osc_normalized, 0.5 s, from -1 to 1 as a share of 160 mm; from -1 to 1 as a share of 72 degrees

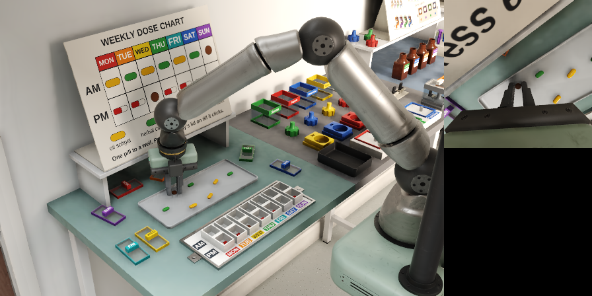R 497 357 868, 10 -5 -99, -50 -87 0, 15. Base. Camera -356 1006 1616, 62 -60 -51, -70 -72 -1

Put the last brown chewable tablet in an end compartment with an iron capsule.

[-0.008, -0.009, 0.093, 0.000, 0.000, -0.007, 0.80, 0.000, 0.000, 0.000]
